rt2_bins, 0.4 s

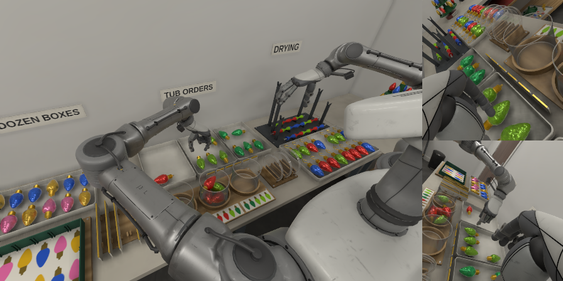R 519 -313 314, 7 16 -99, 38 91 17, 104, tips 9 -10 133, 25 112 135, 7 113 135, -11 113 131. L 641 65 113, 1 12 -99, 17 98 12, 27, tips 14 -20 134, 16 -81 135, 7 -47 80, -11 -43 71. Base. Camera 31 328 685, 69 -37 -62, -46 -89 2

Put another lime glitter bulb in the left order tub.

0 128 128 128 128 128 128 0 128 128 128 128 128 128 128 128 128 128 128 128 132 124 122 128 128 128 188 128 128 128 128 128 128 128 128 128 128 128 128 128 128 128
